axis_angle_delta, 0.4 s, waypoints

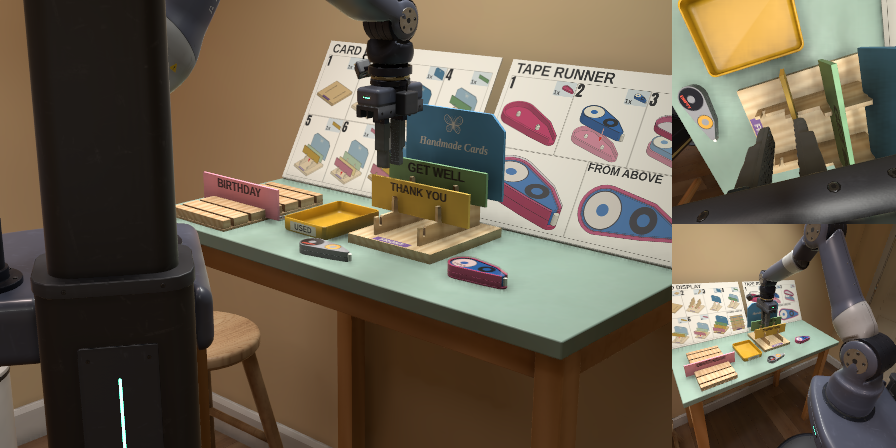R 350 -433 134, 0 0 -100, 58 -81 0, 22. Base. Camera -1267 -36 514, 94 -18 -28, -19 -98 -1

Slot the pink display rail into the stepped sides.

position: 8.6 9.9 1.0; gripper: 4.0
base: 0.0 0.0 0.0
